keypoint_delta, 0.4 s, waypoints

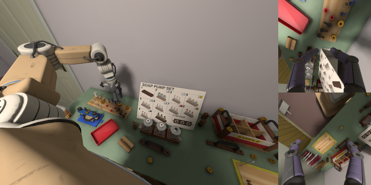R 408 266 -70, 0 100 0, -38 0 92, 126, tips 0 -74 146, 0 74 147. L -128 452 437, 19 98 -4, 9 2 100, 31, tips 0 24 146, 0 -23 147. Base. Head 38 42. Camera 622, 0 67 74, 100 0 0

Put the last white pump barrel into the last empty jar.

R500500500499500500499500500t500500500i500500500 L395510552468501525521502525t500500500i500500500 B500500500
